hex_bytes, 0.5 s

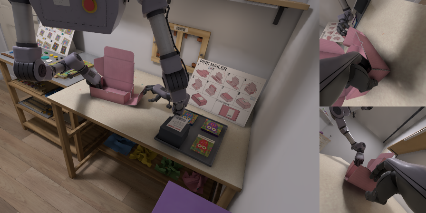R -1 610 984, -64 69 33, -61 -72 33, 36, tips 15 21 124, 23 72 125, 5 73 125, -11 40 66, -27 38 60. L -341 643 1063, -4 91 41, -97 -14 21, 3, tips 13 -36 124, 21 -54 121, 5 -55 120, -12 -43 56, -28 -40 51. Base. Camera 676, 7 56 82, 99 -12 0

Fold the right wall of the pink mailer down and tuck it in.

81D8078768008008009DB800800800800800800800800800800800800800800800800800800800800800FFF800800800800800800800800800800800800800800800800800800
